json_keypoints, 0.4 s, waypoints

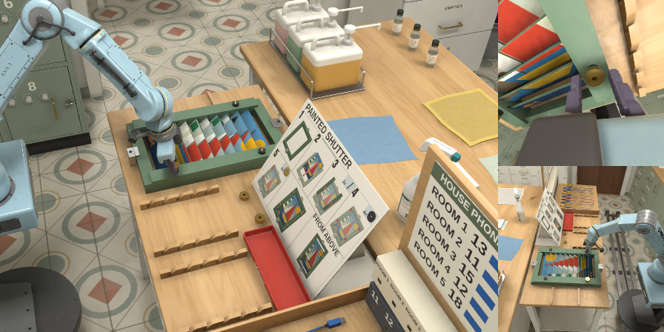R 575 -130 912, 18 -6 -98, -28 -96 0, 37. Base. Camera 329 -1312 1968, 28 69 -67, 93 -36 2
{"arm": {"points": [552.5, -123.1, 1029.8, 582.7, -102.1, 912.0, 566.8, -157.3, 912.1]}, "base": [0.0, 0.0, 0.000]}

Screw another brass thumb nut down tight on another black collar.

{"arm": {"points": [550.8, -128.0, 1025.1, 581.0, -107.0, 907.3, 565.1, -162.1, 907.4]}, "base": [0.0, 0.1, 0.000]}
